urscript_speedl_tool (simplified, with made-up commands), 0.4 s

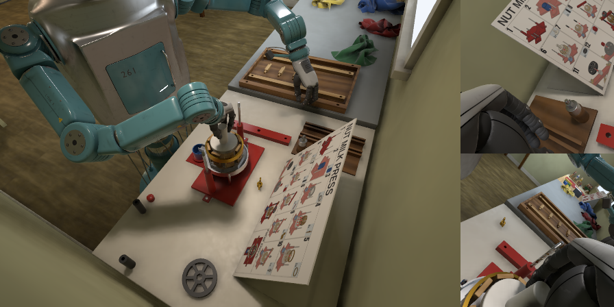R -55 517 504, 1 100 2, 47 -2 88, 20, tips 15 28 124, 21 64 126, 4 62 125. L 212 548 663, 0 100 0, -54 0 84, 12, tips 15 -34 125, 21 -60 125, 4 -61 126. Base. Camera 1482, -5 78 63, 100 6 0

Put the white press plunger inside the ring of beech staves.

right: speedl(in_tool([-0.001, -0.003, 0.098, 0.00, 0.00, 0.00]), a=5)
right: rq_move(240)
right: set_thumb([0.000, 0.000, 0.000])
right: set_index([0.000, 0.000, 0.000])
right: set_middle([0.000, 0.000, 0.000])
left: speedl(in_tool([0.000, 0.000, 0.000, 0.00, 0.00, 0.00]), a=5)
left: rq_move(222)
left: set_thumb([0.000, 0.000, 0.000])
left: set_index([0.000, 0.000, 0.000])
left: set_middle([0.000, 0.000, 0.000])
set_base([0.000, 0.000, 0.000])
